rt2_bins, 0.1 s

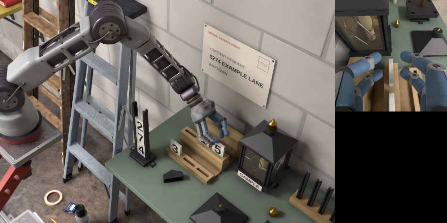R 723 -543 153, -2 -79 -62, -100 2 1, 32, tips 18 -24 146, 18 24 147, -18 24 147, -18 -24 147. Camera -203 -1189 1373, 51 50 -70, 70 -71 0

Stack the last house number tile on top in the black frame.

0 129 129 121 128 128 128 206 128 131 128 128 126 128 128 126 128 128 130 128
